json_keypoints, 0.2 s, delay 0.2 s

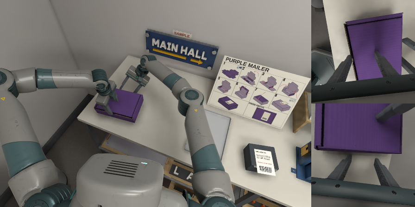R 750 151 44, -7 52 -85, 24 84 49, 70. L 600 201 80, 17 -3 -98, 96 -23 17, 71. Base. Camera -9 -68 924, 61 4 -79, 7 -100 1
{"right": {"points": [757.9, 88.7, 146.1, 738.7, 112.9, 21.6, 760.6, 188.8, 65.9]}, "left": {"points": [579.1, 204.6, 198.3, 643.3, 190.5, 88.1, 556.3, 211.2, 72.2]}, "base": [0.0, 0.0, 0.000]}

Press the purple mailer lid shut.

{"right": {"points": [759.8, 88.8, 145.2, 740.4, 113.0, 20.7, 762.4, 188.9, 64.9]}, "left": {"points": [588.2, 203.7, 192.2, 654.0, 188.4, 83.0, 566.2, 209.1, 65.8]}, "base": [0.1, 0.1, 0.000]}
